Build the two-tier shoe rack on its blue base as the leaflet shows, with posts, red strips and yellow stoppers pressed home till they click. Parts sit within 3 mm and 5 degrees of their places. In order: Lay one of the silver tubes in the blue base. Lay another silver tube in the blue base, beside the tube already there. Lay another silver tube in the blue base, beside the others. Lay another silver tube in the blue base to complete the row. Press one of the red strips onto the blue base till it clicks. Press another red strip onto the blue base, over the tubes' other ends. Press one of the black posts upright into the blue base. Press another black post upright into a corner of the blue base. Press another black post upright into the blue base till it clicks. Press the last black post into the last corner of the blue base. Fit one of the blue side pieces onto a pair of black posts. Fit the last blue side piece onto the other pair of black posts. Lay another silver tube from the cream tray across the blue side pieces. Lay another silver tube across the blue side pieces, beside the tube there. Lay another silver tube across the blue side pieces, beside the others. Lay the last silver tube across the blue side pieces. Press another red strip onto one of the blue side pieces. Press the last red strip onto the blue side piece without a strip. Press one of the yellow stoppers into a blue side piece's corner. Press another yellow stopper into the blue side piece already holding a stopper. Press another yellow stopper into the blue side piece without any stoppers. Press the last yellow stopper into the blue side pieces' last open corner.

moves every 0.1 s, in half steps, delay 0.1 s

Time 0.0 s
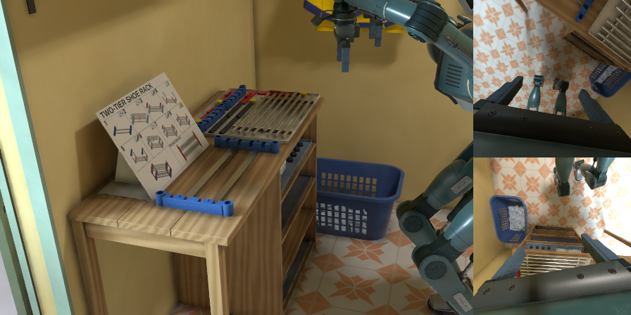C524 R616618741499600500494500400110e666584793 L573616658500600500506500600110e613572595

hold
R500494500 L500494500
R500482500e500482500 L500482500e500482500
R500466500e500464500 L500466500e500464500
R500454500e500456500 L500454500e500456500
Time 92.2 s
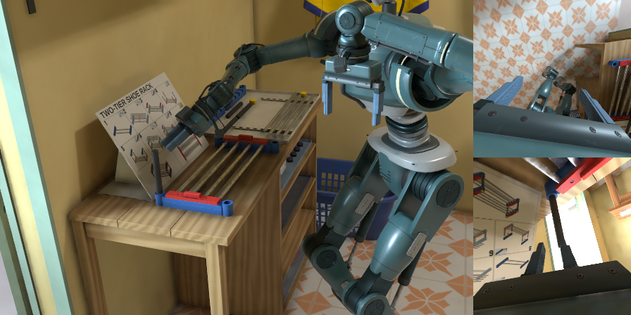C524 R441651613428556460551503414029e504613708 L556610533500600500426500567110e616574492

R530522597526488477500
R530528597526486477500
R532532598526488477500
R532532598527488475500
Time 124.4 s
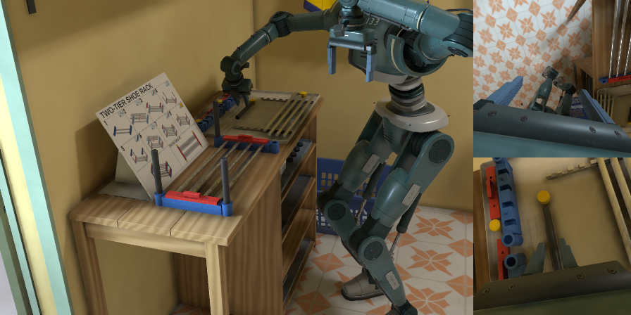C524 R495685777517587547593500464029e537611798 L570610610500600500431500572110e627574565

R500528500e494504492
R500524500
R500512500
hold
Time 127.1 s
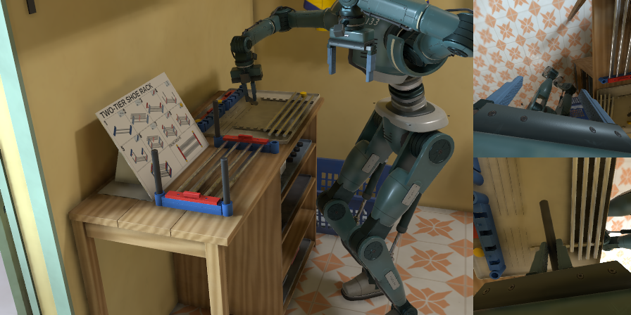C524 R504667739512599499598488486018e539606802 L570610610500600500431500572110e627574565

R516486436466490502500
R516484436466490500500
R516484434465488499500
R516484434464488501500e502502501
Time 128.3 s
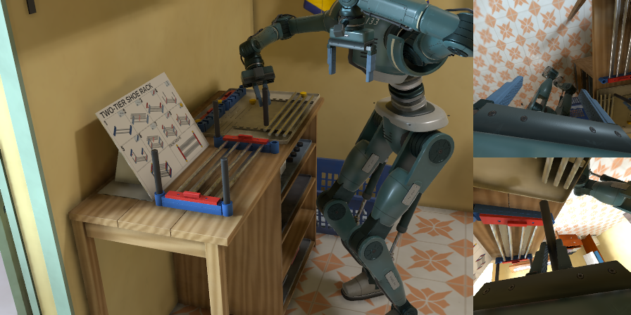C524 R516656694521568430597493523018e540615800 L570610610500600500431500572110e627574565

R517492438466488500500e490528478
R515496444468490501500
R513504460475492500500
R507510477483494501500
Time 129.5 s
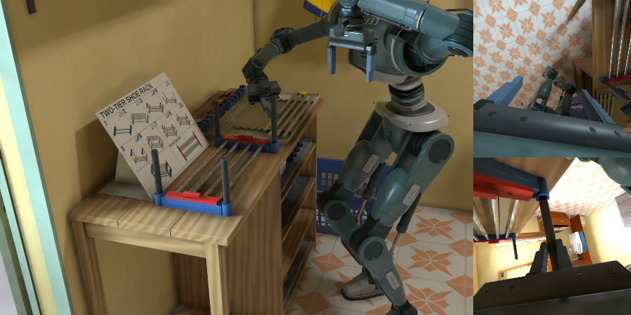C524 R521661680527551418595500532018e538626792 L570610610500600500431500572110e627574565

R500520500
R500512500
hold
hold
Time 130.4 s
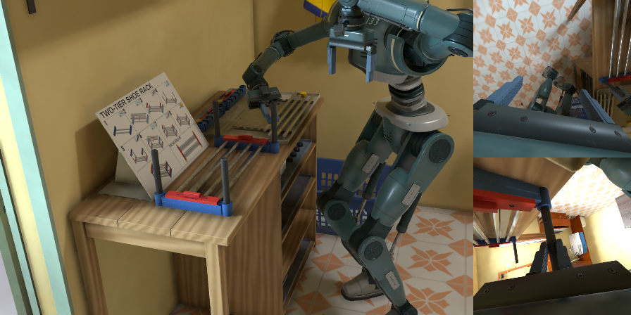C524 R521667680527551418595500532018e539629792 L570610610500600500431500572110e627574565

R500522500
R499524502
R499534502
R502542501e500508494
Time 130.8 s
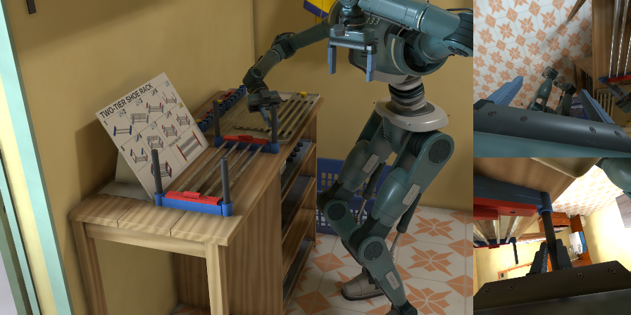C524 R521669680527548417595501532018e540631791 L570610610500600500431500572110e627574565

R502544501e497504495
hold
hold
hold
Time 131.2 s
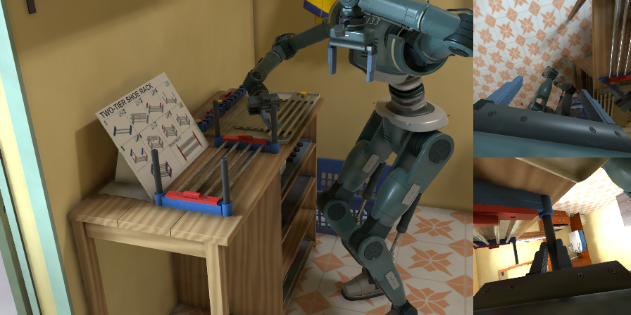C524 R521670680527547416595501532018e540631791 L570610610500600500431500572110e627574565

R500520500
R500510500
R500500500
R500494500
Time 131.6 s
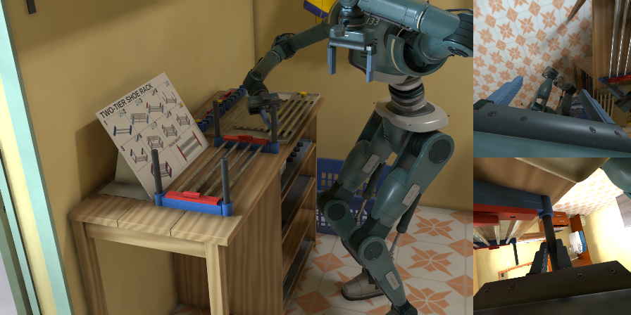C524 R521670680527549417595500532018e539630791 L570610610500600500431500572110e627574565

R500492500
hold
hold
hold
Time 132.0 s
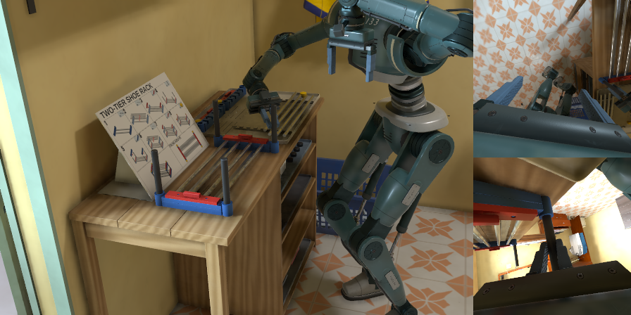C524 R521670680527551418595500531018e539629791 L570610610500600500431500572110e627574565

R500500500
R502506501498500499515
hold
hold
hold
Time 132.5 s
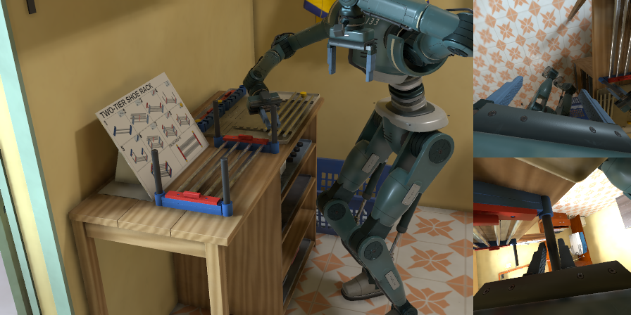C524 R521670680527550418595500531032e539630791 L570610610500600500431500572110e627574565

R499500504
R495488515
R490476531
R485472548
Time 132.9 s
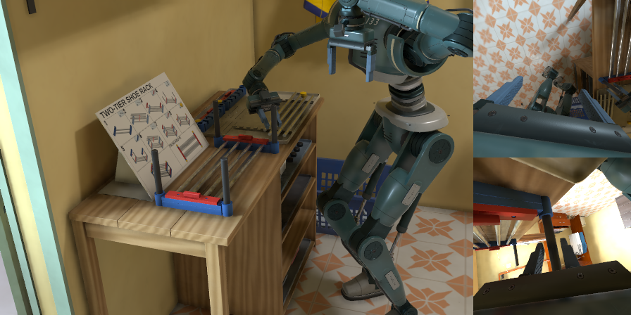C524 R520669682527550418595500531033e540628794 L570610610500600500431500572110e627574565

R482476565502500501504
R478490585510504501500e527462548
R475502601517510499500e532454552
R473506605523514499500e535456549
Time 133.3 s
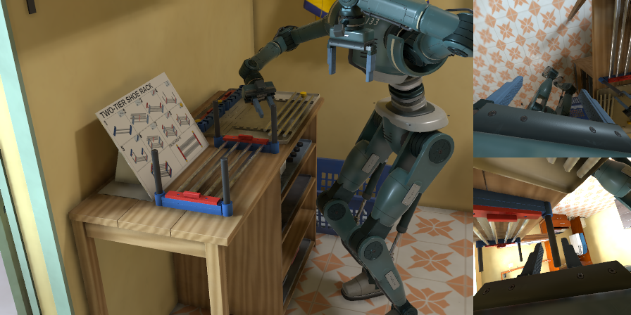C524 R515665699525554420596499529037e546620804 L570610610500600500431500572110e627574565

R473510607528516498500e536456545
R471512606527516500500e534458538
R471514606527514500500
R472514609528516498500
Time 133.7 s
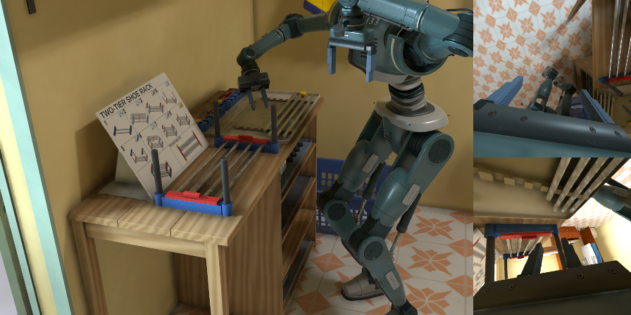C524 R509667723516569430598494516037e554612813 L570610610500600500431500572110e627574565

R473512607527516500500
R472512609527516500500
R472512609528516498500
R472514609528516498500
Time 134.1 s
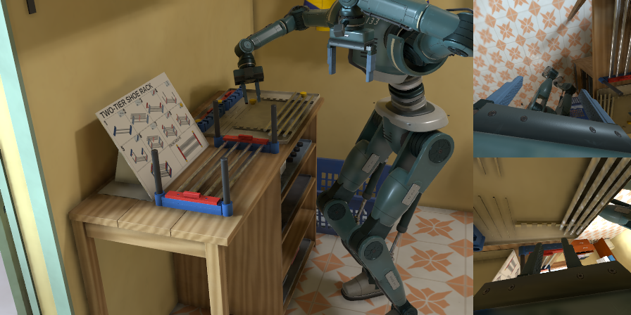C524 R503669747508582444600492502037e560606818 L570610610500600500431500572110e627574565

R472512609527514500500
R472512609527514500500
R472512609527516500500
R474512609527516500500
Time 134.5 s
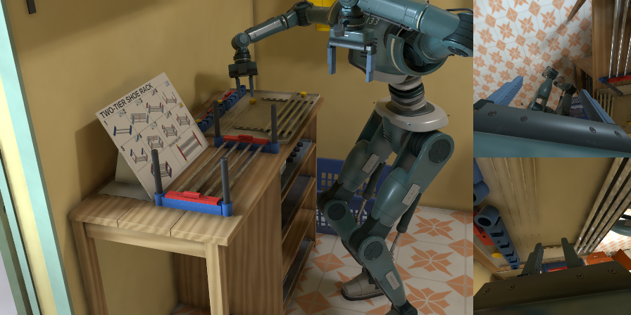C524 R497672771503592461599492489037e563604819 L570610610500600500431500572110e627574565

R474512609528516498500
R474512609530516499500
R474512609529516501500
R475514605527514500500
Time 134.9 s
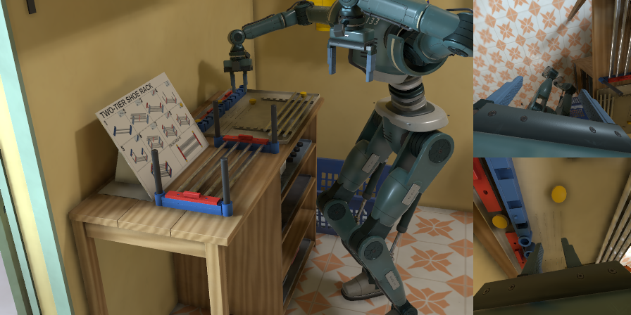C524 R491674796500598482597495475037e563604819 L570610610500600500431500572110e627574565

R477516600525514500500
R481518576521512500500
R487516548515508500500e485502493
R495510522
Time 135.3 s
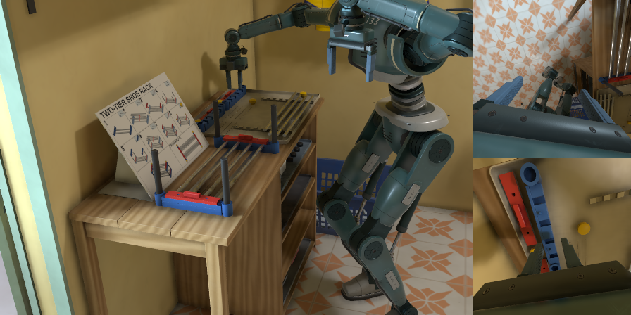C524 R487678815500600498594500465037e560606817 L570610610500600500431500572110e627574565

R498502506
hold
hold
hold
hold
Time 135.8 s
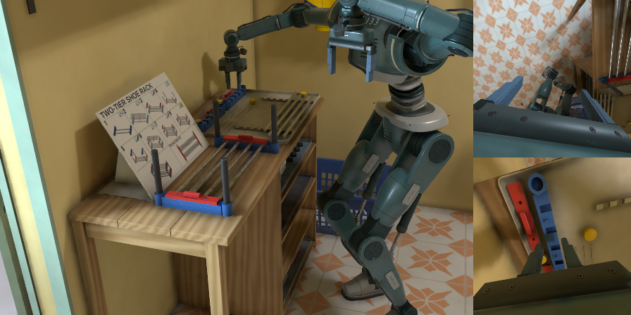C524 R486679817499600500593501464037e560605817 L570610610500600500431500572110e627574565

Re496490501
hold
Re494488500
R500500500
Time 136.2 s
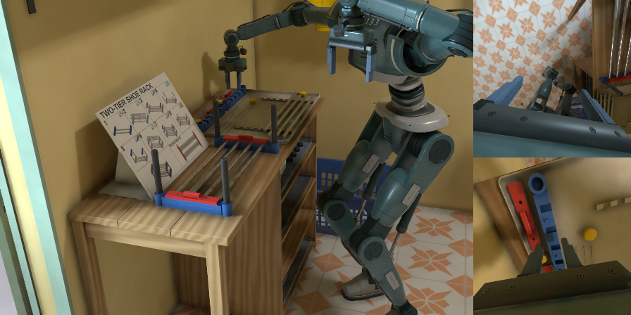C524 R487679817499600500593500464037e559603817 L570610610500600500431500572110e627574565

Re498492499
hold
hold
hold
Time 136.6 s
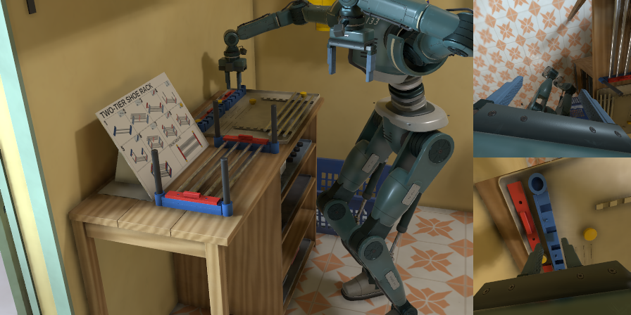C524 R486679817499600500593501464037e559602817 L570610610500600500431500572110e627574565

R499516502
R499530502e489500495
R500534500
R499532497502500501500
